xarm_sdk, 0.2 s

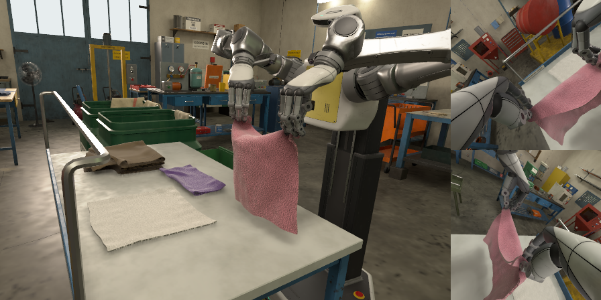R 592 231 1110, 0 0 -100, 55 83 0, 1, tips 18 48 131, 22 65 136, 7 64 135, -11 57 131. L 561 432 1110, -1 0 -100, -99 -11 1, 0, tips 19 -51 132, 28 -62 136, 5 -57 134, -11 -54 132. Base. Camera 977 976 1236, -40 -88 -26, -92 40 4
right.set_servo_cartesian([591.6, 231.1, 1110.2, -179.9, -0.1, 146.3])
right.set_gripper_position(5)
right.move_thumb(18.3, 47.7, 131.4)
right.move_index(21.8, 65.2, 135.6)
right.move_middle(6.5, 63.6, 135.3)
right.move_ring(-11.1, 57.5, 131.1)
left.set_servo_cartesian([561.1, 432.3, 1110.3, 179.5, 0.1, -83.8])
left.set_gripper_position(0)
left.move_thumb(18.7, -50.6, 131.9)
left.move_index(27.7, -62.1, 136.2)
left.move_middle(4.9, -57.2, 134.4)
left.move_ring(-10.9, -53.7, 131.5)
base.move(0.0, 0.0, 0.0)

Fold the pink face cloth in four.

right.set_servo_cartesian([594.5, 230.8, 1112.4, -179.9, -0.1, 146.2])
right.set_gripper_position(0)
right.move_thumb(21.4, 74.8, 117.0)
right.move_index(21.3, 42.1, 125.6)
right.move_middle(5.9, 52.0, 129.6)
right.move_ring(-11.1, 58.1, 130.9)
left.set_servo_cartesian([561.6, 432.8, 1111.6, 179.3, 0.2, -83.8])
left.move_thumb(21.7, -79.6, 114.9)
left.move_index(20.7, -38.4, 125.1)
left.move_middle(5.3, -48.6, 130.3)
left.move_ring(-11.0, -53.7, 131.5)
base.move(0.0, -0.1, 0.0)
